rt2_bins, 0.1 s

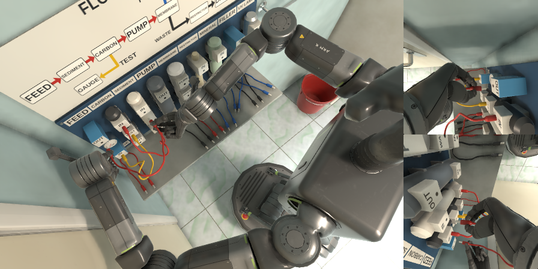R 528 178 300, 76 63 -17, -15 -8 -99, 6, tips 15 35 124, 23 57 125, 6 56 125, -10 43 56, -22 42 51. L 581 357 303, 48 -57 -67, -2 -77 64, 6, tips 14 -36 125, 24 -56 127, 7 -58 126, -10 -43 56, -22 -42 51. Base. Camera 151 279 972, 31 -23 -92, -79 -61 -11

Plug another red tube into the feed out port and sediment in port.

0 128 128 128 128 128 128 255 128 128 128 128 128 128 128 128 128 128 128 128 128 128 128 128 128 128 128 128 128 255 128 128 128 128 128 128 128 128 128 128 128 128 128 128 128 128 128 128
